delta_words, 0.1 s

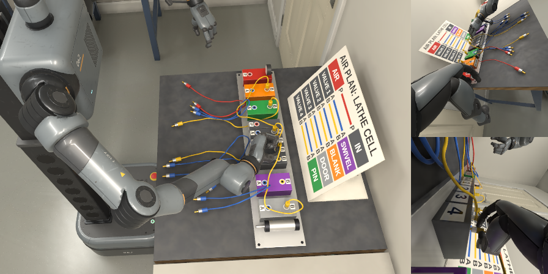R 194 1063 636, 88 40 26, -13 -31 94, 0, tips 12 35 107, 25 56 111, 6 45 63, -14 43 56. L -53 1012 1091, 1 100 1, -60 0 80, 39, tips 17 -8 116, 27 -84 117, 6 -44 75, -13 -40 66. Base. Camera 1137, -4 84 54, 100 5 0

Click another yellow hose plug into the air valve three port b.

R right 1 down 22 near 7 tipleft 1t510523486i498476480m500500500r500500500 L right 2 down 1 near 1 tipaway 0 open 1t500500500i500499500m500500500r500500500 B500500500
